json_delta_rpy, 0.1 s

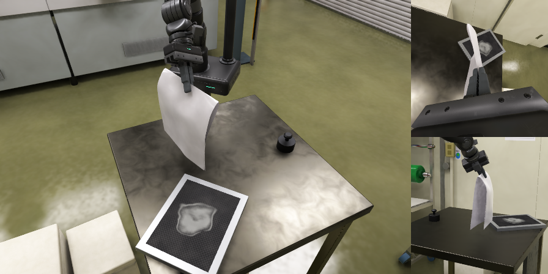R 673 245 1100, 58 39 -72, 81 -41 43, 2. Camera 1316 530 1534, -71 -26 -66, -35 94 1

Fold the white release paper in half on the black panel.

{"arm": {"position": {"x": 21.2, "y": 7.8, "z": 1.0}, "rotation": {"roll": -1.4, "pitch": -3.2, "yaw": 2.5}, "grip": 0.03}}
